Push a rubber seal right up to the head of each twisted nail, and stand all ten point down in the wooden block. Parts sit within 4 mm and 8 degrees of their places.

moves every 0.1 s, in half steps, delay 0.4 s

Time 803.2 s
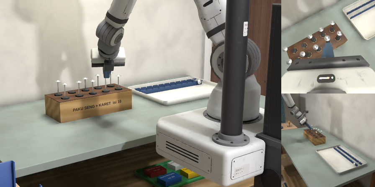C515 R469589655491579561599500515000e523469590

R498498516465500493500
R496502516464500495500
R497504514464500495500
R496506516464500495500
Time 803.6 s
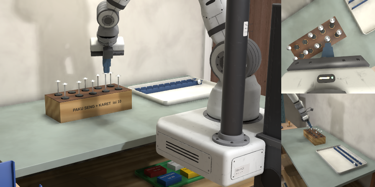C515 R468585656495592539599499515000e527468593

R496504516467500494500
R497502512472498495500
R499500506484498498500
R500500502494500500500
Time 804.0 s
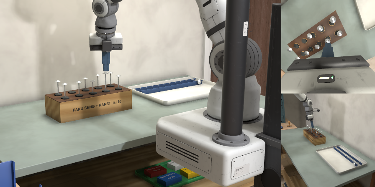C515 R468585660498599514599500515000e524472601

hold
hold
hold
hold
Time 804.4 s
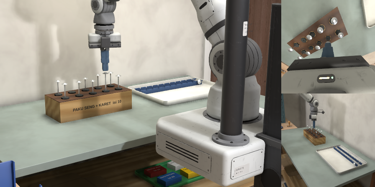C515 R467586661500600500599500516000e522476607

R500502498
R500508498
R502516500
R502522500
R500524500
R500534500
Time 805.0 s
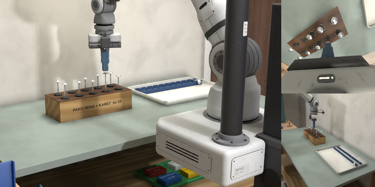C515 R467587661500600500599500516000e522476607

R500538500
R502540500
R502540499
R502542499
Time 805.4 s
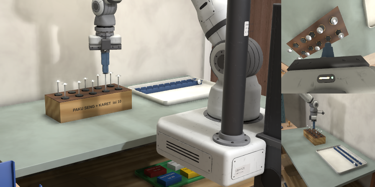C515 R467588661499600501599501516000e521476608

R500544498
R500544498
R502546499
R502546500
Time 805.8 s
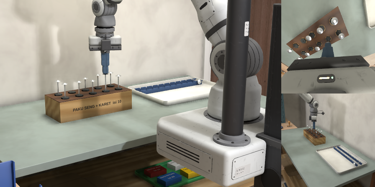C515 R467588661499600501599501516000e521476608

R502548500
R500548500
R502548499
R502550499
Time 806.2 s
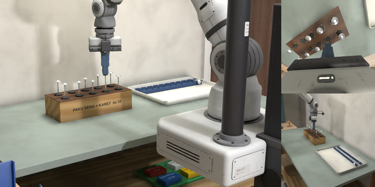C515 R467589661499600501599501516000e521477608

R502550500
R500550500
R500550500
R502550499
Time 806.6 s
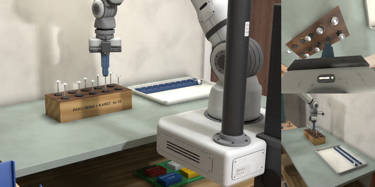C515 R467590661499600501599501516000e521477608

R502552500
R502552500
R502552500
R502552499
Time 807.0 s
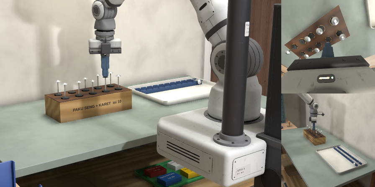C515 R467591661499600501599501516000e520478609

R502554499
R500554500
R500554500
R502552500
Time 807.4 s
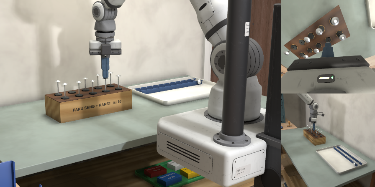C515 R467592661499600501599501516000e520478609

R502552500
R502554500
R502552500
R502554500
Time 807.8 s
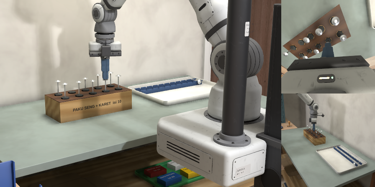C515 R467594661499600501599501516000e519479610

R500552500
R502552500
R502552500
R502552500
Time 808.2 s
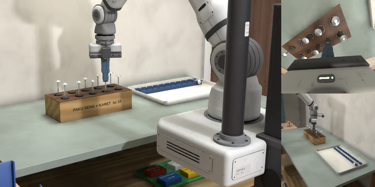C515 R467595661499600501599501516000e519479610

R502552500
R502552500
R502550500
R500550500
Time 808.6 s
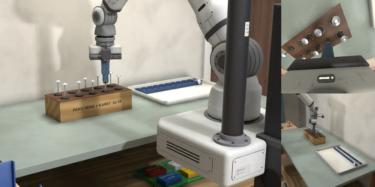C515 R467597661499600501599501516000e518480611

R500548500
R502548500
R502548500
R502546500
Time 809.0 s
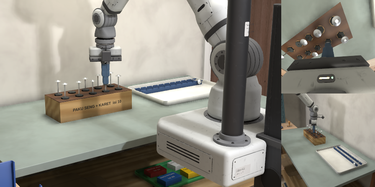C515 R467598661499600501599501516000e518480611

R502546500
R502546500
R502546500
R502546500
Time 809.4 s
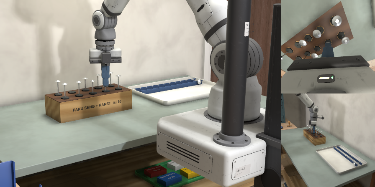C515 R467600661499600501599501516000e517481612

R502546500
R502546500
R502546500
R502546500
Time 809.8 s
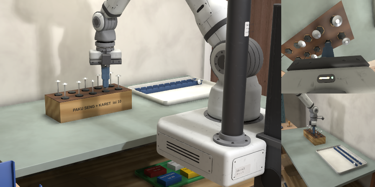C515 R467601661499600501599501516000e517481612

R502546500
R502546500
hold
R502542500
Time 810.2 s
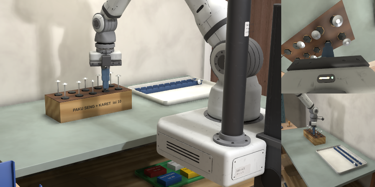C515 R467602661499600501599501516000e516482612

hold
hold
hold
hold
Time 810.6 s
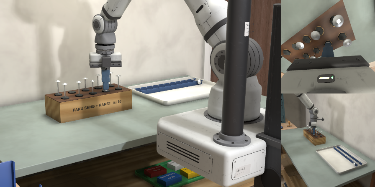C515 R467603661499600501599501516000e516482613

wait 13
R502524500
R500506500499502498500
R500478500497512497500
R500448498494524500500
R500430498491530502500
R504432501490534499518
R515448514490536500500
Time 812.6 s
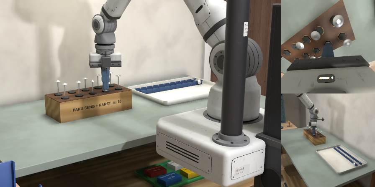C515 R467603661500600500599500514000e517482612

R528462528489536501500
R540480537489534501500
R545494544491534502500
R544502546491536504500
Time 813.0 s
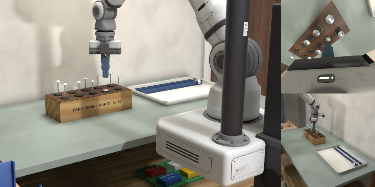C515 R468589661499600493600500491006e522477610

R546502547490536506500
R547500545491536504500
R546500547493536504500
R544500546493534504500
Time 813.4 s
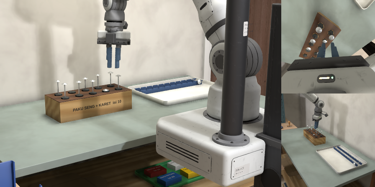C515 R476585670495599486594500465018e528478615

R546500547492534506500
R546500549492536506500
R546500549494536507500
R544500548496536509500
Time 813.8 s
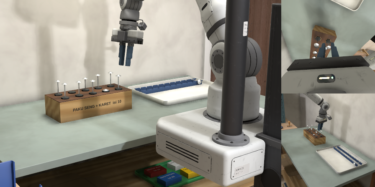C515 R486585680486598482581501441018e533479621

R544500548496536509500
R546502549494534509500
R546504549494534509500
R545506551496536509500
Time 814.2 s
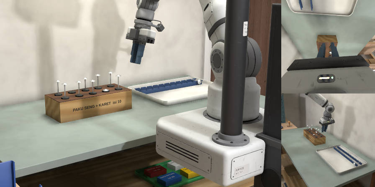C515 R496585690476595482562501422018e540481627

R543506550498536508500
R543508550498536508500
R543510550500534510500
R545512551500534510500
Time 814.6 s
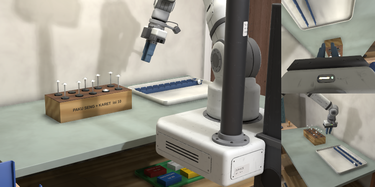C515 R506585701466593485539500408018e547484632

R545514551500536510500
R545514551500536510500
R545514551501536511500
R545514551501536511500
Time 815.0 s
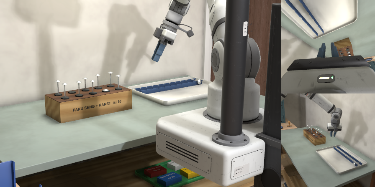C515 R515587712456590494514501401018e554487637

R545514552504536509500
R546514553504536509500
R546514553504534509500
R546514553504534509500
